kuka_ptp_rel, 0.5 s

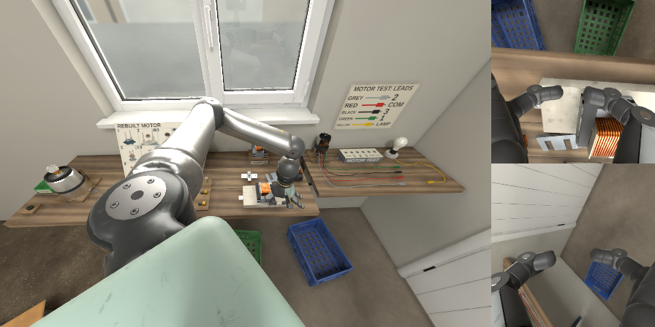R joints 94 83 -109 126 -57 -45 -52, 514 -452 151, 58 -29 -76, -79 0 -61, 38, tips 0 -29 129, 23 103 129, 0 27 131, -23 103 129. L joints 88 53 -108 107 -72 -7 107, 475 292 53, 0 0 -100, -81 59 0, 22, tips 0 21 129, 23 -99 133, 0 -19 130, -23 -103 129. Torso joints 738. Base. Head 52 43. Camera 105 64 689, 45 57 -69, 78 -62 0

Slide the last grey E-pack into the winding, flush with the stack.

R: GRIP(38.0)
L: PTP_REL {A1 0.10, A2 0.66, A3 0.06, A4 -2.22, A5 0.13, A6 0.81, A7 -2.77}
L: GRIP(21.5)
